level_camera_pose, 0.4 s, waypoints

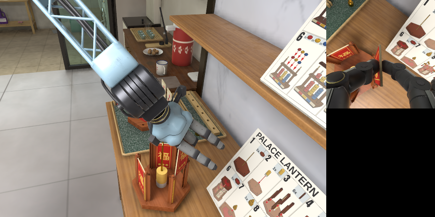R 77 469 522, 43 82 39, 76 -10 -64, 0, tips 0 -12 175, 30 99 175, 0 8 177, -30 108 170. Base. Camera 1533, 2 57 82, 100 -3 0
R519617380543582539576490436000t500500500i500500500m500500500r500500500 B500500500

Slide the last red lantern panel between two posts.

R518632378546577543576491436000t500525487m500462476
